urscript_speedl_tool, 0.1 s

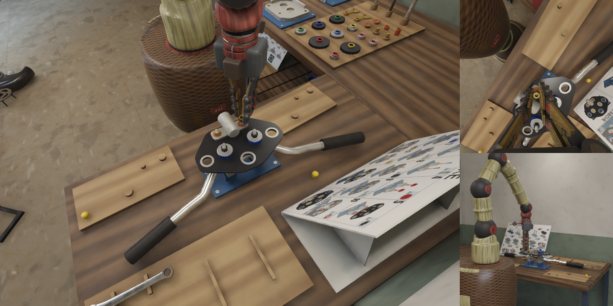R 3 420 418, 0 100 0, 91 0 -41, 13. Camera 1422, -6 82 57, 100 7 0

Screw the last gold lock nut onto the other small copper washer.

speedl(in_tool([-0.006, 0.011, 0.008, 0.00, 0.00, 0.00]), a=5)
rq_move(255)
